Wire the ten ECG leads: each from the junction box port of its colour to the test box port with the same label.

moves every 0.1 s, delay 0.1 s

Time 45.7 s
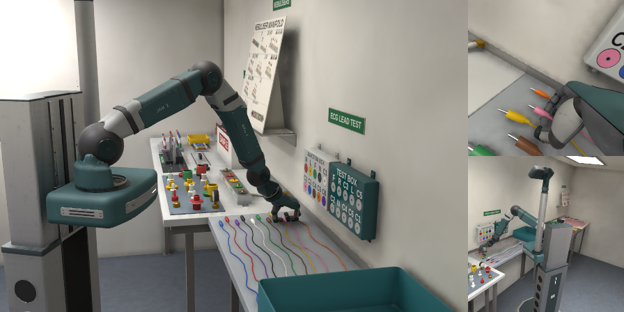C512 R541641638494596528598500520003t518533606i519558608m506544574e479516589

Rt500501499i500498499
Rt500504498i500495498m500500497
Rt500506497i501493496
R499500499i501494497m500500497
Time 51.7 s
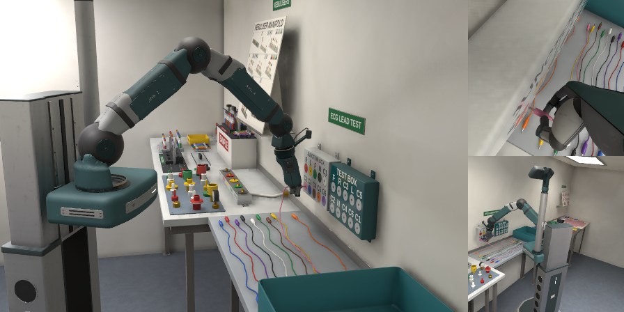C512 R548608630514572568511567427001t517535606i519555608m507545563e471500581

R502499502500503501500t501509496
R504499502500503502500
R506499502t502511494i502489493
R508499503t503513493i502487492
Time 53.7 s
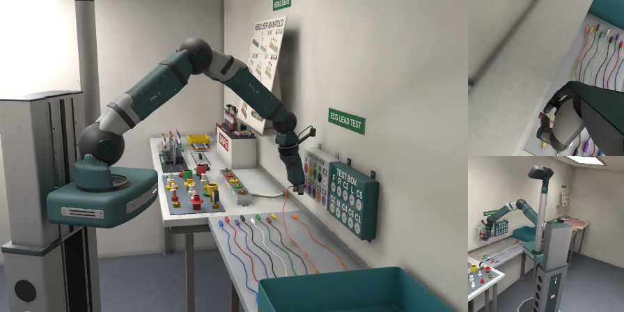C512 R549605629515572568511567427006t515532607i518559609m507545563e469497579

R476480494499485495500m500498507
R477485498499484494500m500499507
R478488500499483494500t501500500m500500505
R478489501498483494500
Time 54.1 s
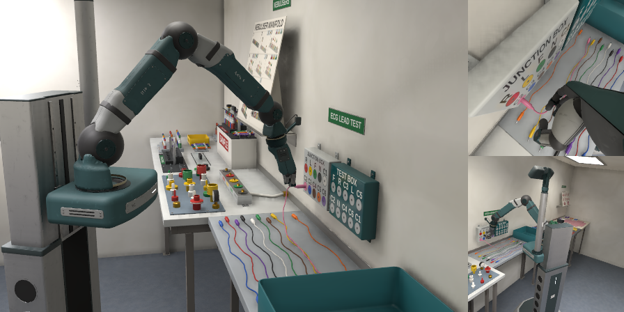C512 R540597627507572569529565430011t517529606i517566608m507543571e462490575

R477492502498483494500
R477493502498483493500
R477494501498483493500
R476495501498483493500
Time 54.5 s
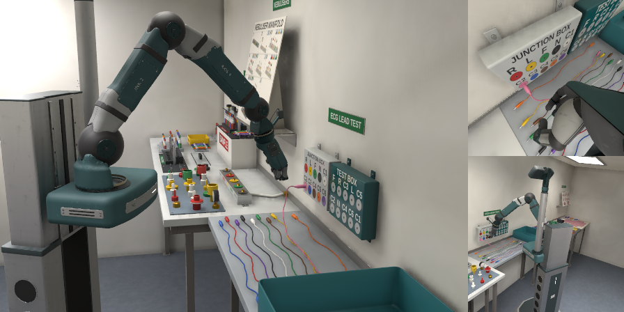C512 R529593627495574567555558440011t517529606i517566608m507543574e453483572

R475496501498484493500
R475497501498484493500
R475498500497484493500
R475499500497484493500
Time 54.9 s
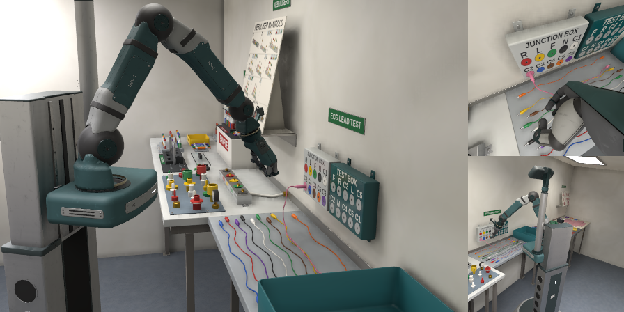C512 R518592627488577563574550454011t517529606i517566608m507543574e445479569

R475500501497484493500
R476501501497484493500
R476503500497484492500
R476504500497484492500
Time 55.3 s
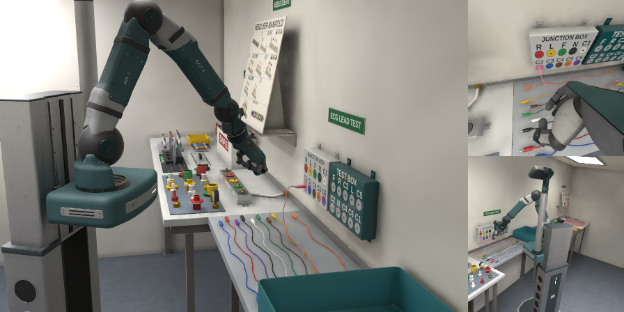C512 R508592626482581556588539472011t517529606i517566608m507543574e440476566

R477506500497484492500
R478507501497484492500
R479509501497485492500
R480511501497485492500
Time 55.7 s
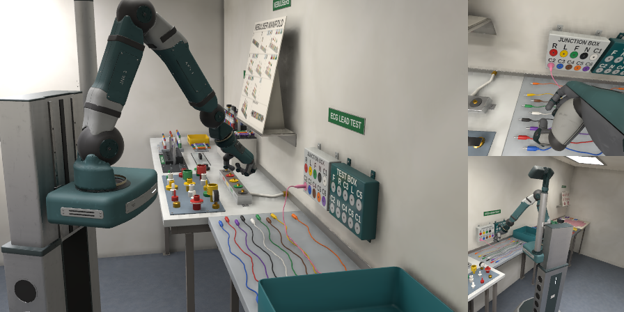C512 R499595626480585548595528490011t517529606i517566608m507543574e437475566

R482515501496484491500
R484518501496485491500
R486523502497485491500
R487530502497486491500
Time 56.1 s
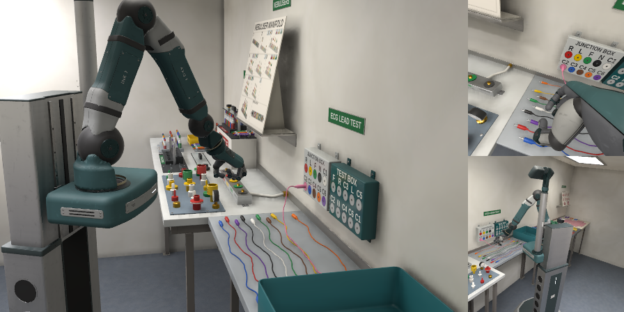C512 R491602625482591538598514513011t517529606i517566608m507543574e439477569

R489540502497487491500
R492547502497488492500
R495548502498491494500
R497545501499495496500
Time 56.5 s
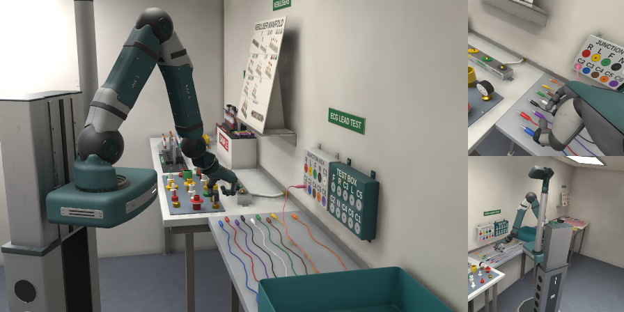C512 R488620626487594531595502531011t517529606i517566608m507543574e452488583

R499536500500498498500
R500526500500499499500
R500514499
hold
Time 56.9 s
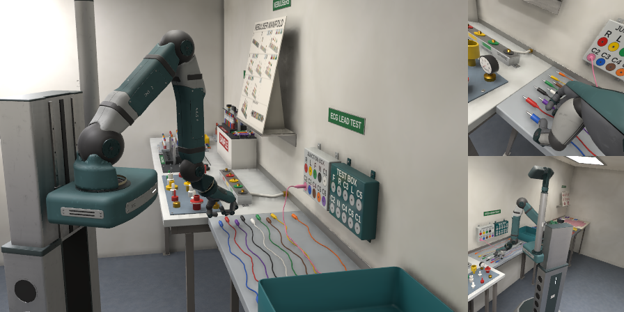C512 R487633626489595530594500535011t517529606i517566608m507543574e460497590

hold
hold
R501506500
R501512501
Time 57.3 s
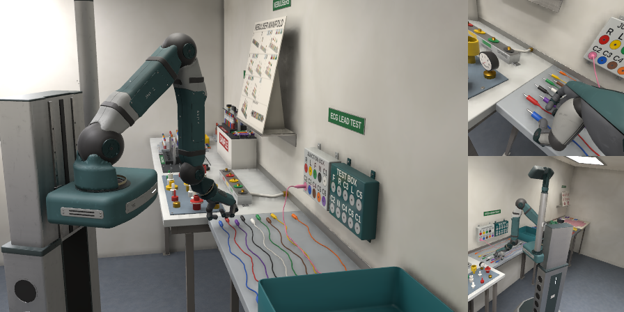C512 R487635626489595530594500535011t517529606i517566608m507543574e461499591

R501513501
R500512500
R500509499
R500507499
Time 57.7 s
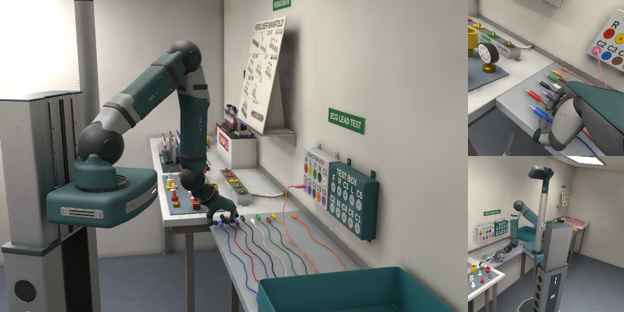C512 R487640626489595530594500535011t517529606i517566608m507543574e464502594

R500504500
hold
hold
hold
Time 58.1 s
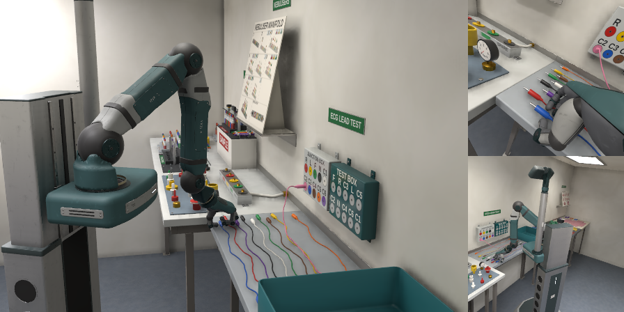C512 R488641626489595530594500535011t517529606i517566608m507543574e465504595

Rt500504501i500495501
Ri500495500
Rt500504500i500495500
Ri501495500
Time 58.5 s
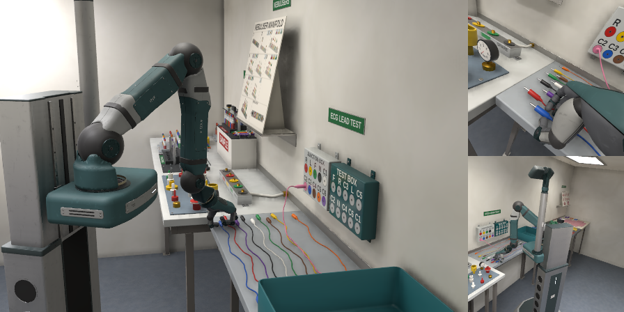C512 R488641626489595530594500535006t518532606i518562608m507543574e465504595

Rt500502500i501495500
Rt500502500i501495500
Ri500499500
Rt500501499i500497498
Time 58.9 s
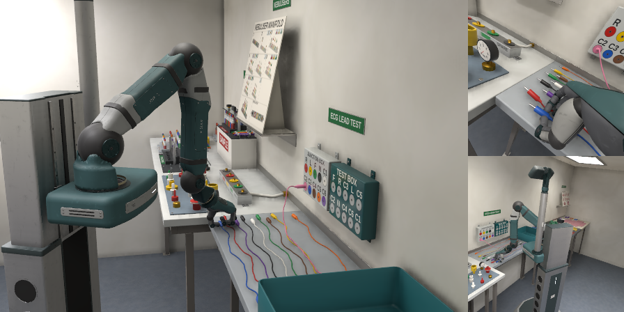C512 R488641626489595530594500535002t518534606i519558608m507543574e465504595

Rt501504498i501495497m500500497
Rt500506497i501493496
R500499500m500500497
R500491499500500501500t500503499i500496499m500500497
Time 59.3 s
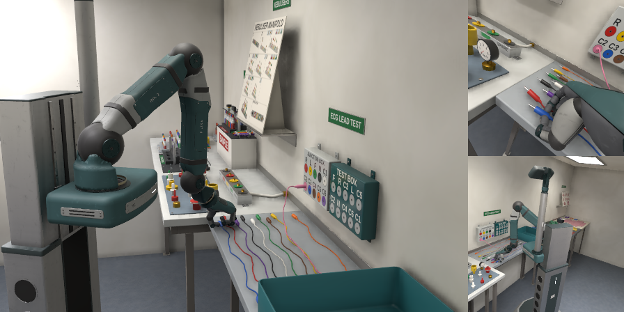C512 R488641626489595530594500535000t517535605i519556607m507543571e465504595

R500481499500502502500t500502500i500497500m500500497
R500468499501505504500m500500497
R501459498503508507500m500500497
R501457497503512509500t501502499m500501498
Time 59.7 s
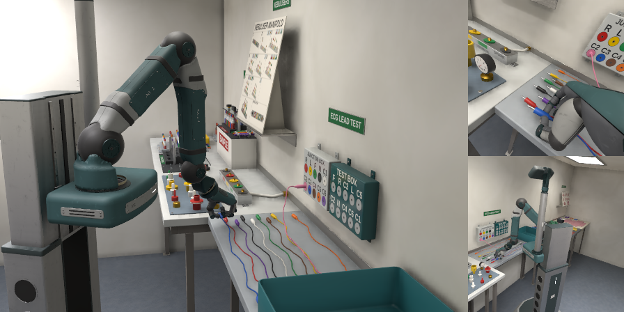C512 R488629626486594532596505528001t517534606i518556608m507543567e457493587

R501459497504513510500t501503499i501496498
R501463496504514510500t501504498i501496497m500501498
R502466496504514510500i501495497
R503469496503514510500i501496498m500500498
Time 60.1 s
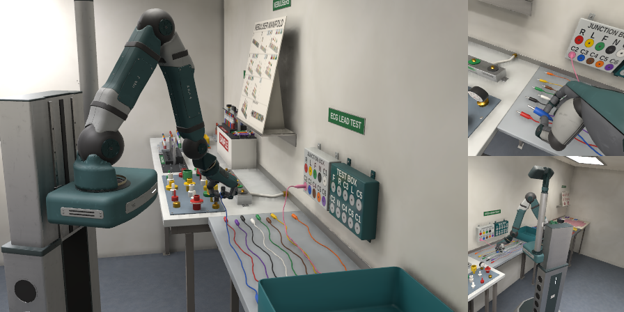C512 R488614625481590540598516511001t518534606i519556608m507545565e448483578

R505472496503514510500t500503499
R507475497503515509500t500502499i500497499
R508477497503515509500m500500501
R510480496503515508500
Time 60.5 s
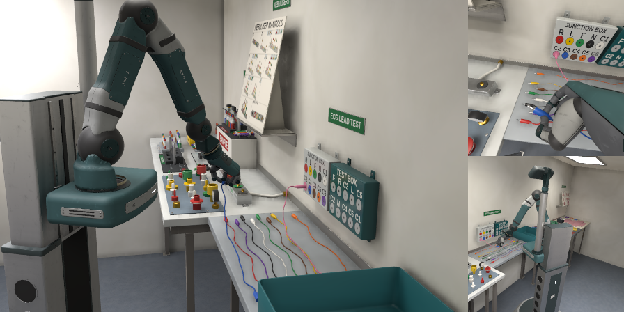C512 R490602624478584549595530491001t517534606i518556608m507544564e438476568

R513483496502515508500m500500502
R516486497502515508500
R518488497502516508500
R521490497502516507500i501497498
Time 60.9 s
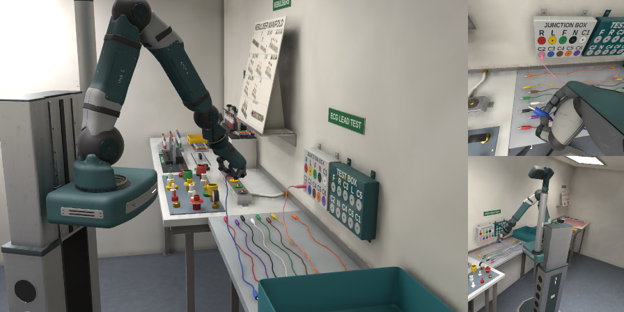C512 R497594623481579558585543469001t517534606i518556608m507544566e435475564

R523493496502516507500
R525495497502516507500t501503498i501496497
R526497497502516506500t501504498i501495497m500500499
R527498497502516506500m500500498
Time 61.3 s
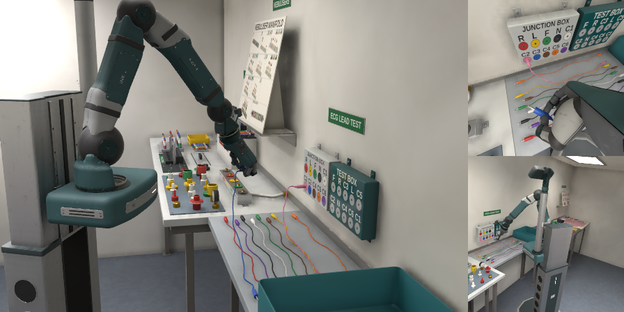C512 R507592622487576564570552452001t518535606i519556608m507544566e439476565

R528499497502516506500t501505498i501494497
R530500497502517506500m500501498
R530502497502517506500
R529504497502516506500t501506498i501493497
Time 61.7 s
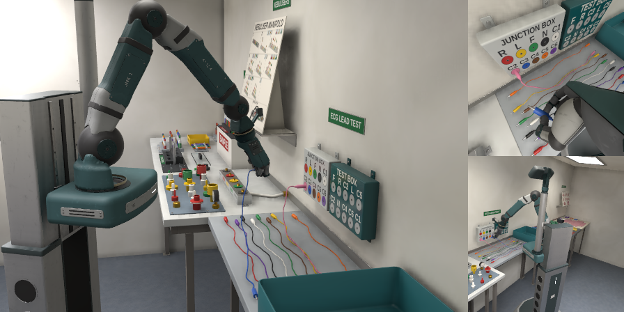C512 R520592622497573568551560438001t518535606i519556608m507545563e447479568

R529505497501516506500
R530510497501517506500
R530516497501517505500
R529524496501514504500
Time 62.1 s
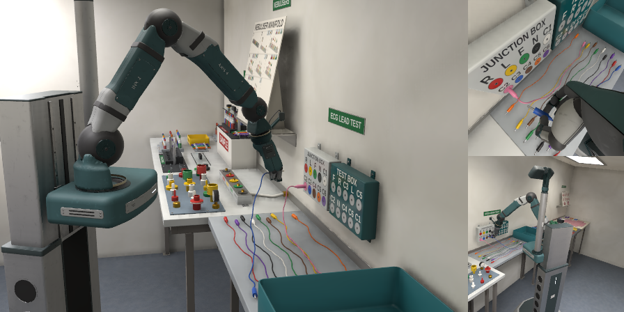C512 R532596621507572569529565429001t518535606i519555608m507545563e457485571

R527530495501510503500
R521529496501506501500
R514523497501504500500
R507512497
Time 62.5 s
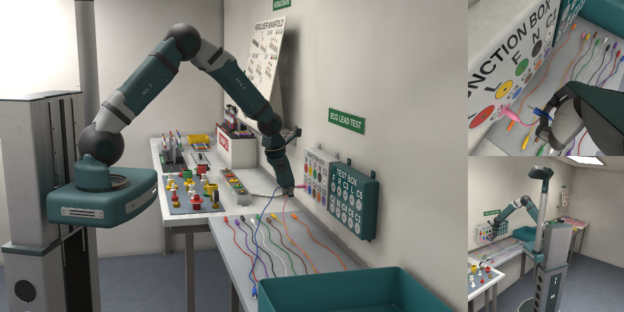C512 R542608620512572568519566427001t518535606i519555608m507545563e467493575

Rt500506498i501495497
Rt500504499i500497498
Rt500503499m500499501
Rm500499502
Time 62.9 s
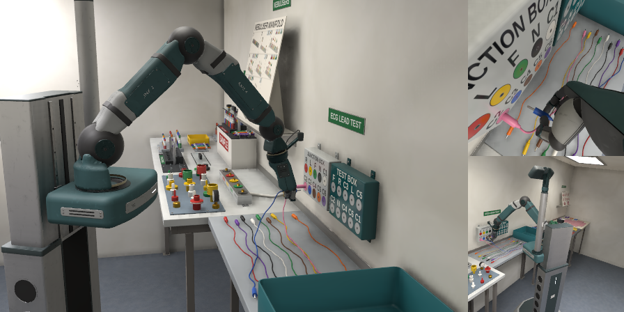C512 R542609619513572568519566427001t517534606i518556608m507545563e467494575

Rt501505498i501495497
Rt501507497i501493496
Rm500500499
hold
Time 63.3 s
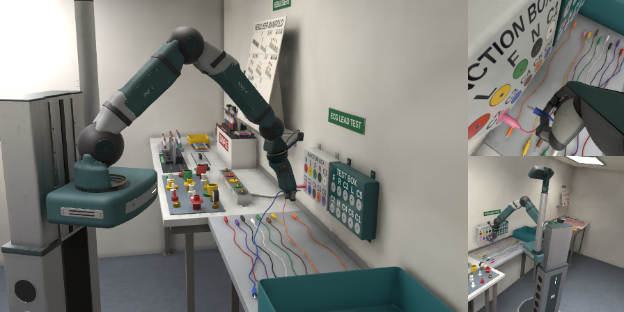C512 R542609619513572568519566427000t517535606i519556608m507544564e467494575

hold
R505499499
R509498499
R511499500500500500500
R510499501
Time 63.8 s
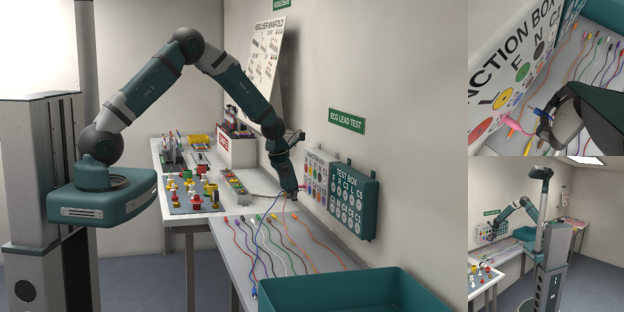C512 R544608619513572568519566427000t517535606i519556608m507544564e468495575

R509500501
R507500501
R506500501500500500500
R505499501
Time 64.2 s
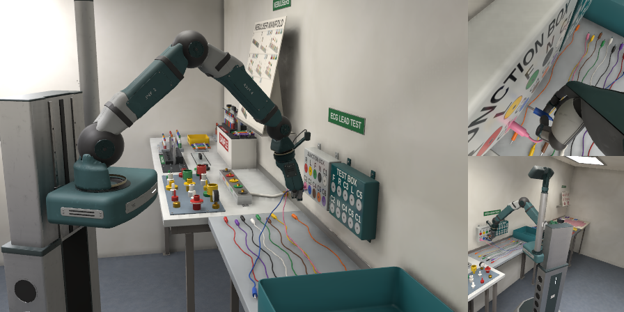C512 R548608620513572568519566427000t517535606i519556608m507544564e471497575

R504500502501502500500
R504500502501504500500
R502500502501504500500
R501500501
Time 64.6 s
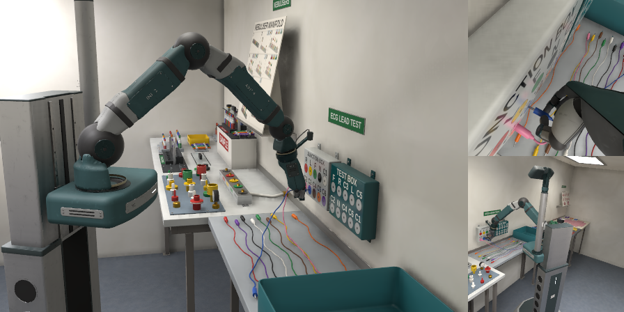C512 R550608621515571568516566427000t517535606i519556608m507544564e471498576

hold
hold
Rt502507497i502492496m500501499
Rt502509496i502491495
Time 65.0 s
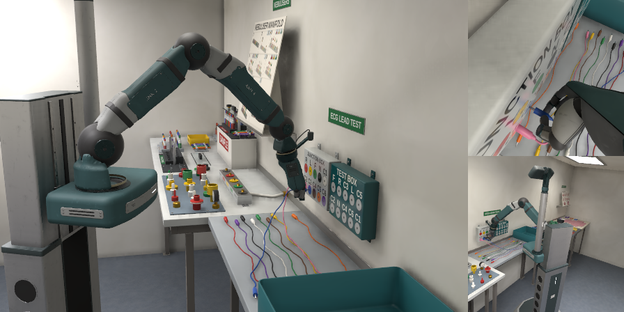C512 R550608621516571568516567427000t517535606i519556608m507544564e471498576

Rt502512494i503488493
R502500501501502500500t502516491i503485490
R503500502501503500500t503517490i504483489
R505500502t503518489i504483488
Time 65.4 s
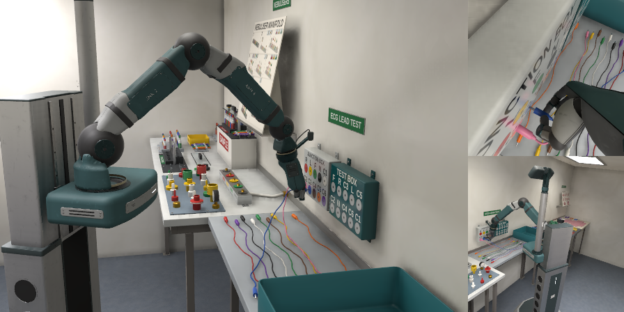C512 R551608621517571569514567427000t517535606i519555608m507545563e471498576

R507500502500501500500
R509499503
R508499503
R508499502
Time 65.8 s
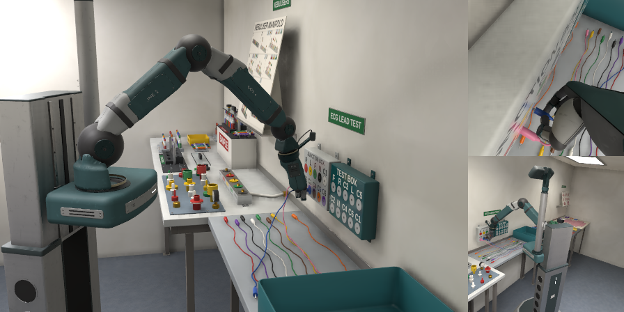C512 R552608622518571568513567427000t516536606i519556608m507545563e472499576

R508499502
R508499503
R506499502
R507499502
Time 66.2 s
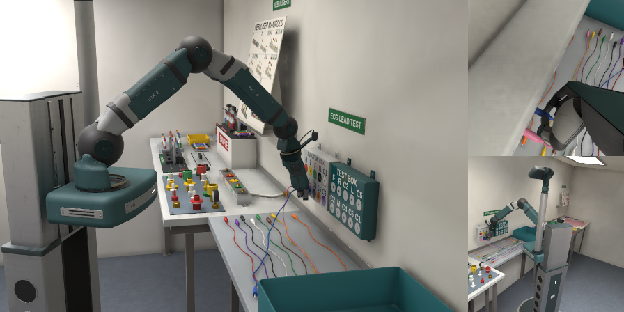C512 R554608622518571568513567427000t516536606i519556608m507545563e473500577

R508499502
hold
hold
R505499502t503511494i503489493
R501498501t500502499i500498499
